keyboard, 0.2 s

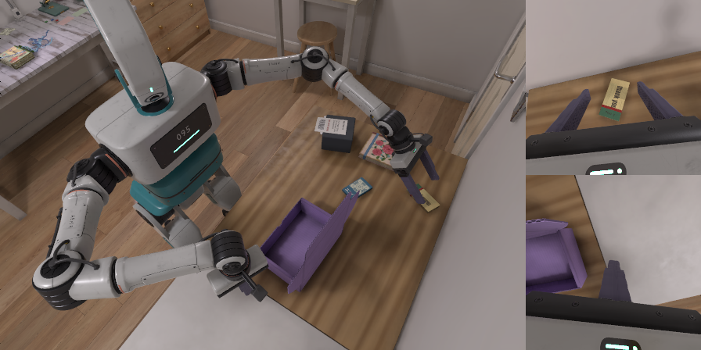R -123 824 238, 0 100 0, -86 0 -52, 0. L 438 883 554, 50 76 -41, -63 0 -78, 98. Base. Camera 1728, -8 81 59, 100 10 0

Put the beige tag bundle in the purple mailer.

L> f1
